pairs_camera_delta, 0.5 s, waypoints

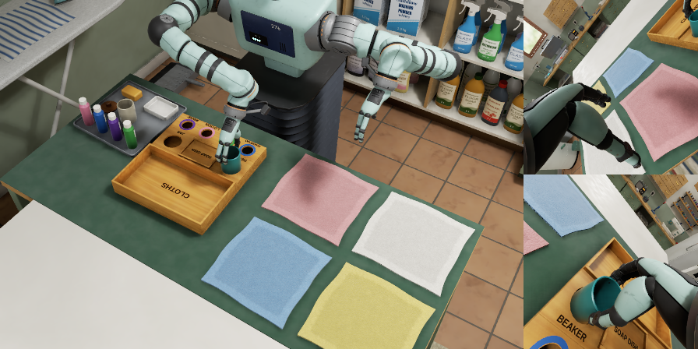R -90 -60 1723, 2 67 74, -52 64 -56, 53, tips 12 7 105, 18 72 106, 4 73 105. L 279 -128 1588, 2 67 74, 53 -64 56, 81, tips 13 10 103, 18 -89 104, 3 -89 105. Base. Camera 1333, -2 -67 -74

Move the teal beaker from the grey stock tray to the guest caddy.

R: position x=+0 y=+1 z=+1 grip=+3 thumb thumb_x=+0 thumb_y=-1 thumb_z=+0 index index_x=+0 index_y=+2 index_z=+0 middle middle_x=+0 middle_y=+2 middle_z=+0 | L: position x=+0 y=+0 z=+0
